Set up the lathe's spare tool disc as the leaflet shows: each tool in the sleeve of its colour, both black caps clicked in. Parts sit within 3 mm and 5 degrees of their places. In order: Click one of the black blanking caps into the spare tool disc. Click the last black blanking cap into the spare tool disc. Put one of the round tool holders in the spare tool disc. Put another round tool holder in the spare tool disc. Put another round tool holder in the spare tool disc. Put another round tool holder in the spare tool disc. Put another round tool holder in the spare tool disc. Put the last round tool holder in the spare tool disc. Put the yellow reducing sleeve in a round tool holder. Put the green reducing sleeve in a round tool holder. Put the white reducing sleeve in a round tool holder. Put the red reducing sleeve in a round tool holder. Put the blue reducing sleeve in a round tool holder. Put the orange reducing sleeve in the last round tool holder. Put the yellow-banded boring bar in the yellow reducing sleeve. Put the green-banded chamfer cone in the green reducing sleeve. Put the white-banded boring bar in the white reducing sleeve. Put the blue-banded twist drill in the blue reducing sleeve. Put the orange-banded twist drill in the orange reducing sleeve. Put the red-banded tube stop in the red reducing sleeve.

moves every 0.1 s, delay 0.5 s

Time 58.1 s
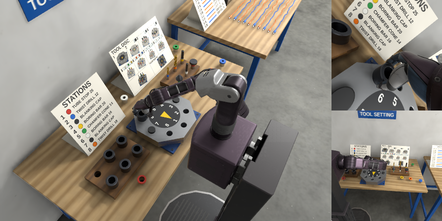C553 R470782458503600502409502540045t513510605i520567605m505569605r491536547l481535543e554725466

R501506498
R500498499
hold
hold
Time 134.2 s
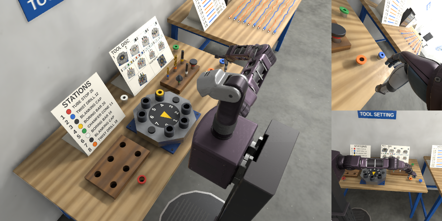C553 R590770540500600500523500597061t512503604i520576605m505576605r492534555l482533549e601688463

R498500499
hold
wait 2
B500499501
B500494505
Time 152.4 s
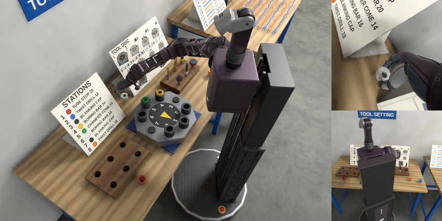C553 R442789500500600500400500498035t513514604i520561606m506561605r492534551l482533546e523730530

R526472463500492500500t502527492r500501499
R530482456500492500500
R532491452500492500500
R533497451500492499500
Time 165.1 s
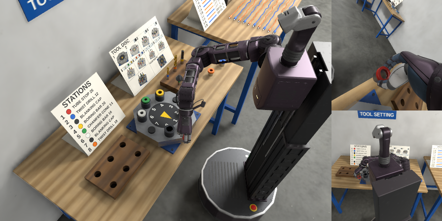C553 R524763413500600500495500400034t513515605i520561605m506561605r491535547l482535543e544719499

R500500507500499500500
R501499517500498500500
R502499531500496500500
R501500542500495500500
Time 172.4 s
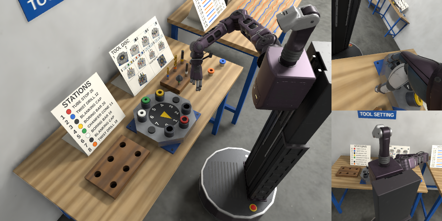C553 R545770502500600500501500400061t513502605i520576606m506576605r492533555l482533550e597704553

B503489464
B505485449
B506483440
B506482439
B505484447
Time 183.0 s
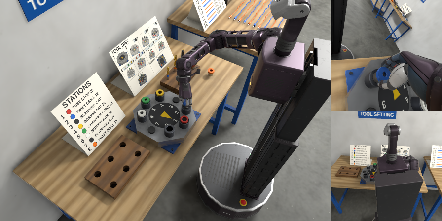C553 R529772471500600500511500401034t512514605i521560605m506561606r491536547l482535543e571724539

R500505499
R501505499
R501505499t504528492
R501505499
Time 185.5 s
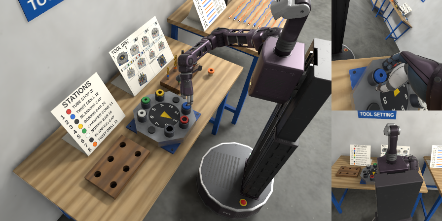C553 R531768476500600500510500400058t513503605i521573606m506573606r491535548l482533544e574723544

R526499550501502500500
R526499550501502499500
R526500551500502499500
R526501550500502500500
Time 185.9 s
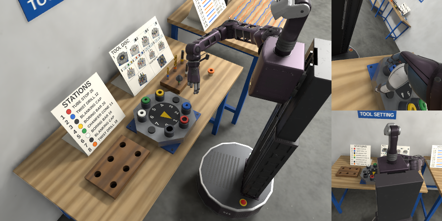C553 R542766496500600500506500400061t512502605i520576606m506576606r491534554l482533549e591719557

R527502551501502500500
R526506550501503499500
R525511549
R523519545500502500500
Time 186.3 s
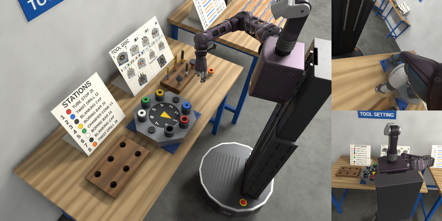C553 R553766517500600500504500400061t512502605i520576606m506576606r491534555l482533550e609712565

R520528540500502500500
R514536528501502500500
R508539516501502500500
R504534506
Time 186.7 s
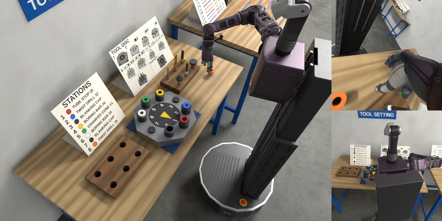C553 R564767538499600500500500400061t512502605i520576606m506576606r491534555l482533550e623706568

R501525501e491510498
R500514499
hold
R500501499
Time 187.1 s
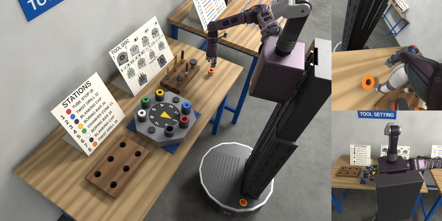C553 R572778554499600499497499400061t512502605i520576606m506576606r491534555l482533550e628706568

hold
hold
hold
hold
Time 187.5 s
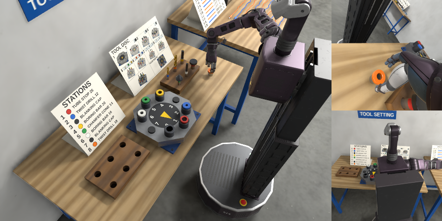C553 R573789556500600500496500400061t512502605i520576606m506576606r491534555l482533550e625710567

R500506499
R500512499
R499514498500500499500
R499512499
R500507499
hold
R500500499
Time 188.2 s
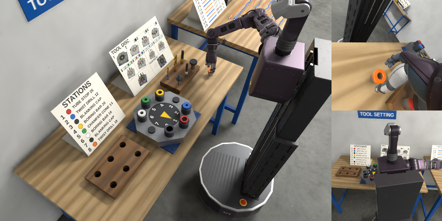C553 R573790556499600500496500400061t512502605i520576606m506576606r491534555l482533550e624711567

hold
hold
hold
hold
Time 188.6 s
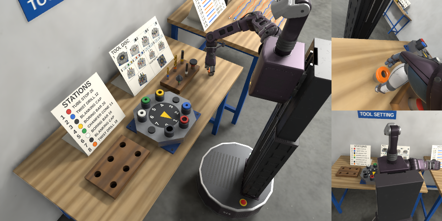C553 R573795556500600500496500400061t512502605i520576606m506576606r491534555l482533550e622714566

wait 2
R499499499t500510500i500489500m500488500
hold
Rt500509500i500490500m500488500
Rt500509500i500488500m500487500
Rt500509500i500489500m500494500
Rt500500499i500498499m500499499
Rt501510498i499497498m499496497r500500499l500500499
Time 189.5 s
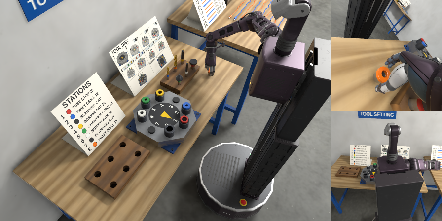C553 R573795556500600500496500400057t512504605i520573606m506574606r491534555l482533550e622714566

Rt502521495i499492497m499491496r500500497l500500498
Rt503528493i498487497m499487496l501500498
Rt502526493m500488496l501501498
R500495499t502527493i498484497m500486496r500500498l501501498
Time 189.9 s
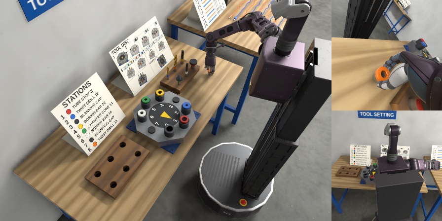C553 R572795556500600500496500400036t512512605i520561606m506560606r491534555l482533550e622714566

R500487499r500500498
R500475499r500500498l500500498
R500464499t502528492i499485496r500500498l500500498
R500455498500501500500
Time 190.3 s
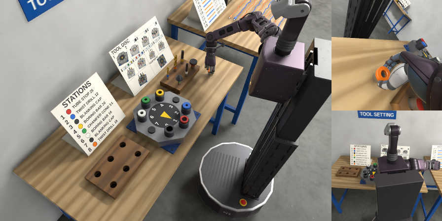C553 R572796556500600500496500400034t513514604i520561605m505560605r491534553l482533548e622714566

R498448495500502500500r500501498l500500498
R494450487500504500500
R488455476500505500500
R481465465500506500500t503528492r500501498l500501499
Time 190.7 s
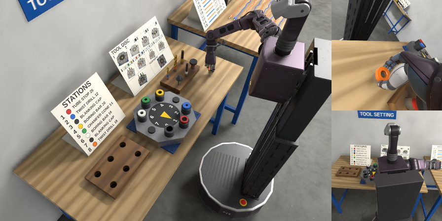C553 R572791556500600500496500400034t512514605i520561606m505559605r492534551l482534546e624711566

R476475456500507500500
R473484451499507500500
R472491449499507500500e475511499
R472495447499507500500e471512498
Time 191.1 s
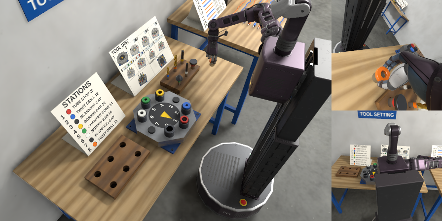C553 R571771554500600501493501400033t512514605i521560606m505559605r492535549l482534544e630702568

R473498448499506500500e468514496
R473499448500506500500
R472499447500507501500
R472499447500507501500
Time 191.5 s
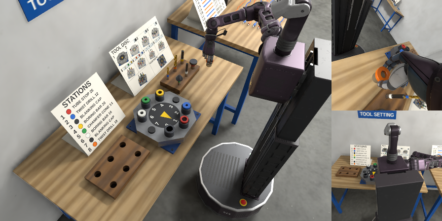C553 R562760538500600501484501401033t512514605i521560606m505559605r492536547l482534543e627702568

R472499447499507501500
R472499448500507500500
R473499449500507500500
R473500448500507501500e457511474
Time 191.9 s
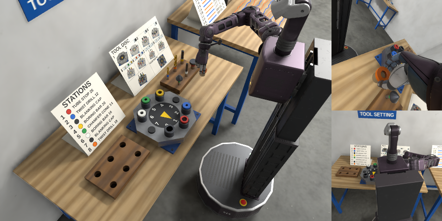C553 R551760517501600501475501403033t512514605i521560606m505559605r492536547l482534543e613708567

R473500448500507501500
R473499447500507501500t504528492r500501500l500501500
R473499448500507500500
R473499448500507500500
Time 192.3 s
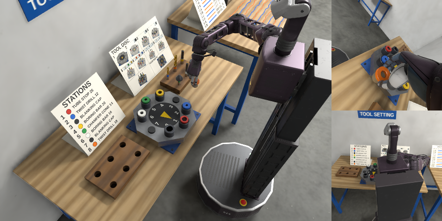C553 R539759496500600500466501406033t512514605i521560606m505559605r492536547l482534543e595716560

R472500448500507501500
R472500448500507501500
R473500448500507501500
R475503452500506501500
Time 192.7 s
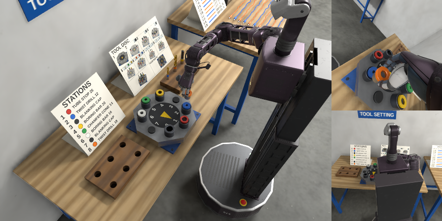C553 R527760475500600500457501410033t512514605i521560606m505559605r492536547l482535543e577720548

R478508459500506501500
R484514470500505500500
R491518483
R497516493500502501500
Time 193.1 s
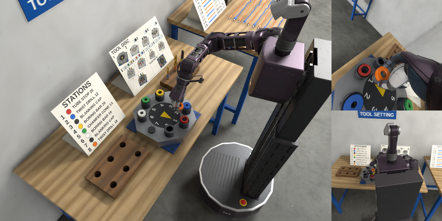C553 R516760454501600500448500414033t513514605i521561606m505559605r492536547l481535543e562723529

R500509499
R501503500
hold
hold
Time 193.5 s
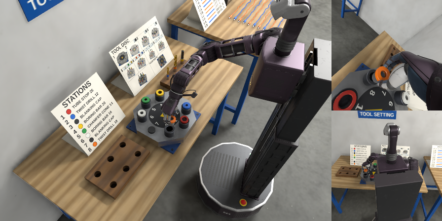C553 R506763437501600500442500419033t513514605i521561606m505559605r492536547l481535543e555724512

hold
hold
hold
hold
